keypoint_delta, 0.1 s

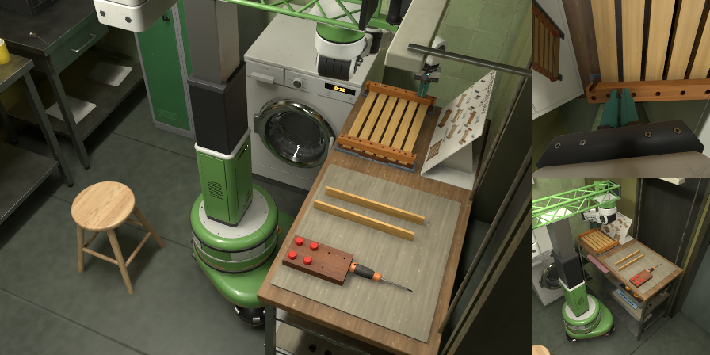R 644 1367 1746, -1 100 0, -96 0 26, 7. Base. Camera 2311, -1 73 68, 100 1 0

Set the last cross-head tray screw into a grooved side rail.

R501502501489500493513501505 B500500500
